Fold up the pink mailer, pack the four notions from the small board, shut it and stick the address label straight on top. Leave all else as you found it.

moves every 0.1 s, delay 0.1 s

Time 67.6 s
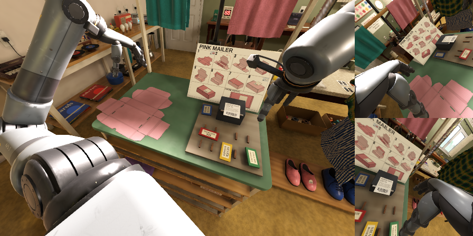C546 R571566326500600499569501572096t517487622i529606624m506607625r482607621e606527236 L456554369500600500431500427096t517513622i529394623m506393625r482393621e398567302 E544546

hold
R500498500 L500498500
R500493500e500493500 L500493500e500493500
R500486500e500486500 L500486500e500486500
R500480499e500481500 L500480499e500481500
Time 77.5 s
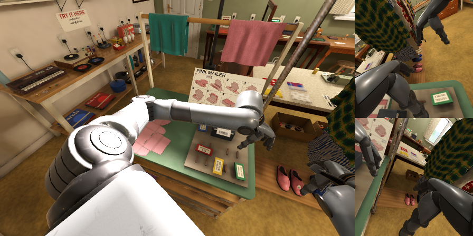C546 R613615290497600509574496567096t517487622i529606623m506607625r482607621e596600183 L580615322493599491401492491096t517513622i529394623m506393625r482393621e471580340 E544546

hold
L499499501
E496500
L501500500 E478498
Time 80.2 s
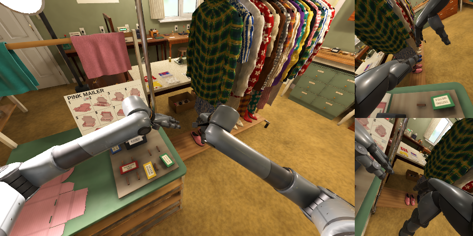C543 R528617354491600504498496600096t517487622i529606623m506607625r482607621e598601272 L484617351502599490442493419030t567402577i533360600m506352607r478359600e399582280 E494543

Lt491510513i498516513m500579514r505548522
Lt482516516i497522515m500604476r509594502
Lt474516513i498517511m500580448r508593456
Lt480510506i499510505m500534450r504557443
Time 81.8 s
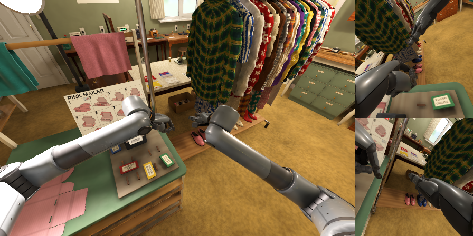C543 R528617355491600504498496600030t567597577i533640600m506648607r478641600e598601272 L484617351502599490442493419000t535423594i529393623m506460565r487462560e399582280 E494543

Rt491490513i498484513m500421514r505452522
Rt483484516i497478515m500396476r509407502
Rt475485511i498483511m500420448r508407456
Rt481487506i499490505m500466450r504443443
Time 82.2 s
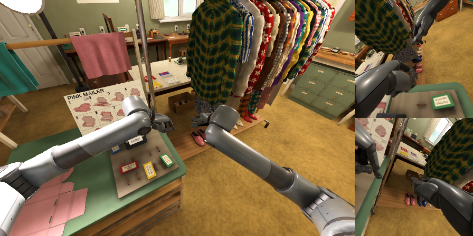C543 R528617354491600504498496600000t555591588i531623615m506573620r483594620e598601272 L484617351502599490442493419000t535423594i529393623m506460565r487462560e399582280 E494543

Rt489495500
Rt497495502i500499500m500499493
Rt498497502i500499500m500500494r500501494
Ri500501499m500501495 B499500502
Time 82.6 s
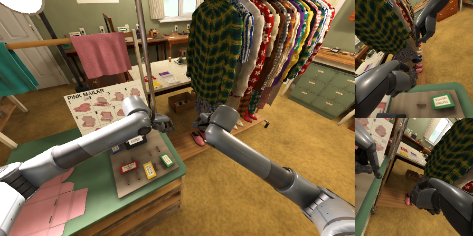C543 R528617354491600504498496600000t537579593i529609622m506539570r487537564e598601272 L484617351502599490442493419000t535423594i529393623m506460565r487462560e399582280 E494543

Rt499499500i500502498 B498500508
Ri500504497 B496500517
Ri500504497 B493500527
Ri500504497 L498500499 B491500535
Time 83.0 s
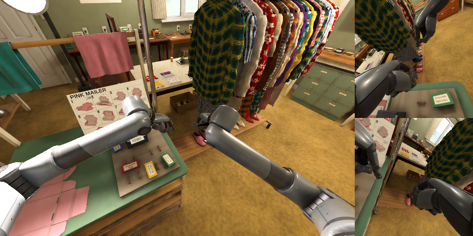C543 R528617354491600504498496600000t535577595i529606623m506540565r487538560e598601272 L483617351502599490442493419000t535423594i529393623m506460565r487462560e398582280 E494543

R498499499i500504497 B489500543
Ri500504497 L499499499 B487499550
Ri500504497 B484499557
Ri500504497 L499499499 B483499563
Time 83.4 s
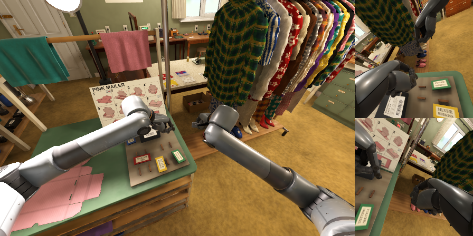C543 R528617354491600504498496600000t535577595i529606623m506540565r487538560e598601272 L483617351502599490442493419000t535423594i529393623m506460565r487462560e398582280 E494543

Ri500504497 B482499568
Ri500504497 B480499573
R499500500i500504497 B479498577
Ri500504497 B479498580
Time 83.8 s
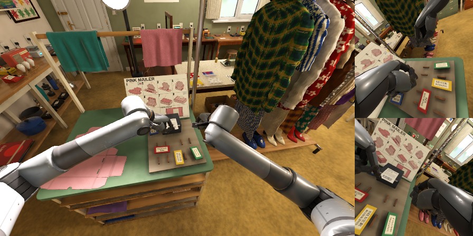C543 R528617354491600504498496600000t535577595i529606623m506540565r487538560e598601272 L483617351502599490442493419000t535423594i529393623m506460565r487462560e398582280 E494543

Ri500504497 L499500499500499500500 B478498582
Ri500504497 B478498581
Ri500504497 B478498582
Ri500504497 L501499500 B478498582
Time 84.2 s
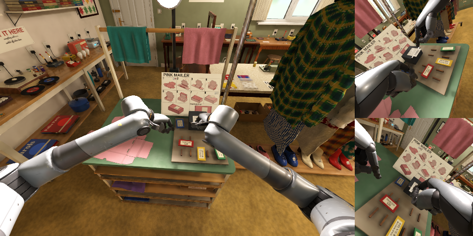C543 R528617355491600504498496600000t535577595i529607623m506540565r487538560e598601272 L483617351503599489442493419000t535423594i529393623m506460565r487462560e398582280 E494543

Ri500504497 B478498579
Ri500504497 B479498576
Ri500503497 B480498573
B482498568
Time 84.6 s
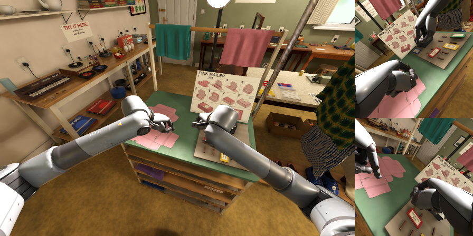C543 R528617355491600504498496600000t535577595i529607623m506540565r487538560e598601272 L483617351503599489442493419000t535423594i529393623m506460565r487462560e398582280 E494543

Ri500497500 L501500500 B483499562
R501500500i500502499 B485499555
B486499550
L501500500 B488499544
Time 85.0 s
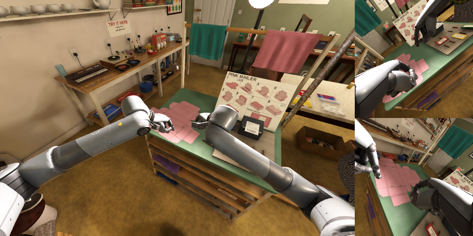C543 R528617355491600504498496600000t535577595i529607622m506540565r487538560e598601272 L483617351503599490442493419000t535423594i529393623m506460565r487462560e398582280 E494543

L501500500 B491499536
R501500500 B493499527
L501500501500501500500 B495499518
B497499510
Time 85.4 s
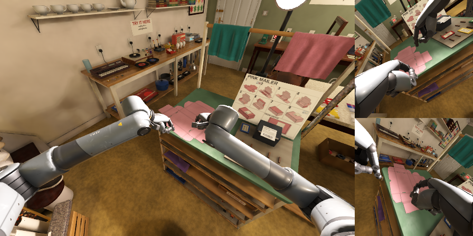C543 R528616355491600504498496600000t535577595i530610621m506540565r487538560e598601272 L483617351503599490442493419000t535423594i529393623m506460565r487462560e399582280 E494543

R502500500 L502500500
hold
hold
hold
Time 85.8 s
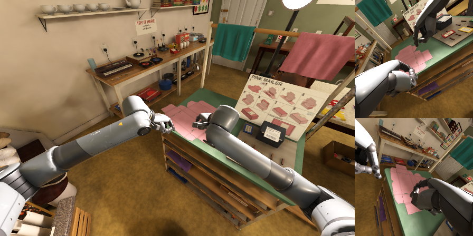C543 R529617355491600504498496600000t535577595i530610621m506540565r487538560e598601272 L484617351503599490442493419000t535423594i529393623m506460565r487462560e398582280 E494543

L499500500
hold
hold
hold
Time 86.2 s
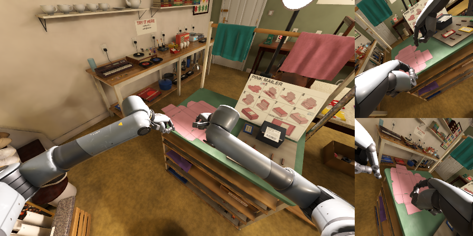C543 R529617355491600504498496600000t535577595i530610621m506540565r487538560e598601272 L483617351503599490442493419000t535423594i529393623m506460565r487462560e398582280 E494543

B502500502
B507500507
B514500516
B522501528
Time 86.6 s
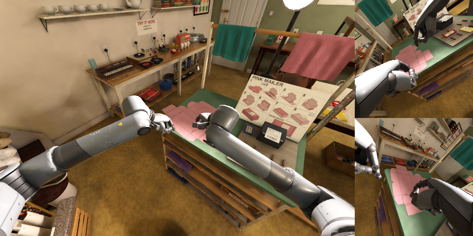C543 R528616355491600504498496600000t535577595i530610621m506540565r487538560e598601272 L483616351503599490442493419000t535423594i529393623m506460565r487462560e398582281 E494543

B529501539
R497501503 L498501502 B536502547
B543503553
L498500501 B549503561
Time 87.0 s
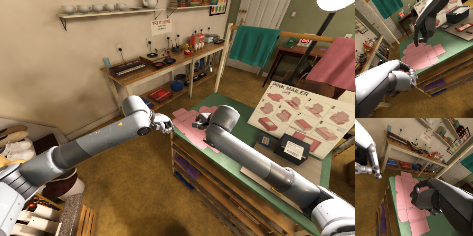C543 R528616355491600504498496600000t535577595i530610621m506540565r487538560e599601268 L483616351502599490442493419000t535423594i529393623m506460565r487462560e400582280 E494543

B554504564
B559505569
B563506574
L498501500 B567506575
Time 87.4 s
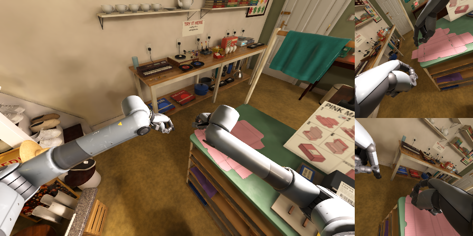C543 R528617355491600504498496600000t535577595i530610621m506540565r487538560e599601266 L483617351502599490442493419000t535423594i529393623m506460565r487462560e400582280 E494543

R498500500 B569506576
B572507578
B572507579
B572507577
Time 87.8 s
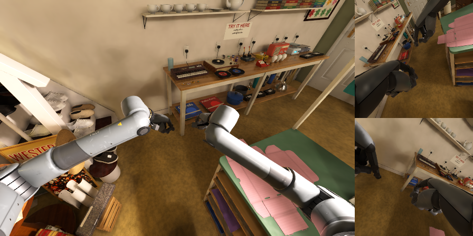C543 R528617355491600504498496600000t535577595i530610621m506540565r487538560e599601265 L483617351502599490442493419000t535423594i529393623m506460565r487462560e400582279 E494543

B571506574
B570506573
B568506571
B564505568
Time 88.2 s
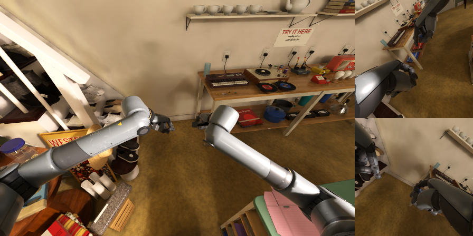C543 R528617355491600504498496600000t535577595i530610621m506540565r487538560e599601265 L483617351503599489442493419000t535423594i529393623m506460565r487462560e400582279 E494543

B560505563
B556504559
B551504554
B545503546
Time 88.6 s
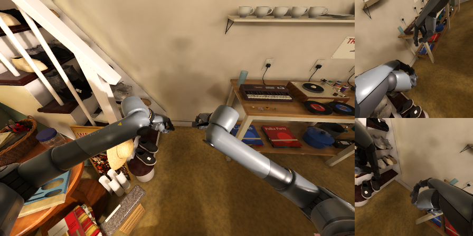C543 R528617354491600503498496600000t535577595i530610621m506540565r487538560e599601267 L483617351503599489442493419000t535423594i529393623m506460565r487462560e400582279 E494543

L501499499 B538503539
R501499498 B531502530
B524502522
B518501512
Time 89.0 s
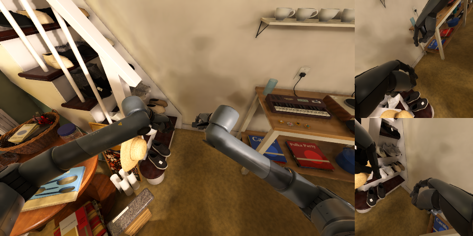C543 R528617354491600503498496600000t535577595i530610621m506540565r487538560e599601269 L483617351503599489442493419000t535423594i529393623m506460565r487462560e399582279 E494543

R502499498 L502499498 B510501505
hold
B500501496
B499501492
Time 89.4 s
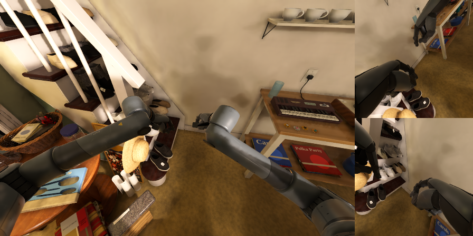C543 R529617354491600503498496600000t535577595i530610621m506540565r487538560e598601272 L483617351503599489442493419000t535423594i529393623m506460565r487462560e398582279 E494543

B499501487
B500501481
B500501476
R501500500 L501500500 B500501469
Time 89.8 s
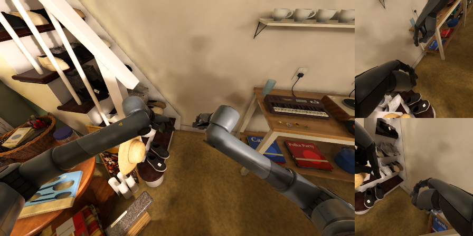C543 R529617355491600504498496600000t535577595i530610621m506540565r487538560e598601273 L484617351503599490442493419000t535423594i529393623m506460565r487462560e398582279 E494543

B500501464
R501499499 B500501459
B500501454
R501500500 L501500500 B501501451
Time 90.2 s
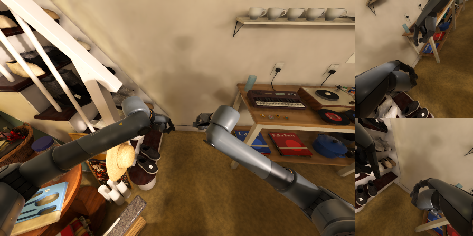C543 R529617355491600504498496600000t535577595i530610621m506540565r487538560e597601274 L484617351503599490442493419000t535423594i529393623m506460565r487462560e397582278 E494543

B501501446
B501501441
L501499500 B501501437
B501501434
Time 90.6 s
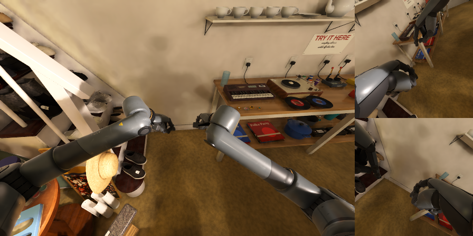C543 R529617354491600504498496600000t535577595i530610621m506540565r487538560e597601274 L484617351503599490442493419000t535423594i529393623m506460565r487462560e397582278 E494543

B500501429
B500501427
R501500499 B501501424
B501501422
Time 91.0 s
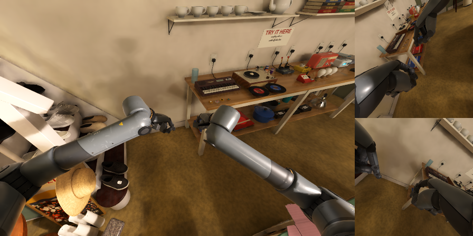C543 R529617354491600504498496600000t535577595i530610621m506540565r487538560e597601274 L484617351503599490442493419000t535423594i529393623m506460565r487462560e397582278 E494543

B501501418
B501501417
B501501415
B501502414
